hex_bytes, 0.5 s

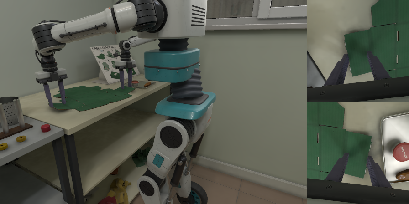R -182 333 1272, -2 100 -3, 69 4 72, 52. L -488 333 952, 2 100 2, 69 -3 73, 52. Base. Camera 1143, 0 33 94, 100 1 0

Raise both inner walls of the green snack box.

7FE70A6B180C80C80E9B38058F46AC8008008009B6800800800
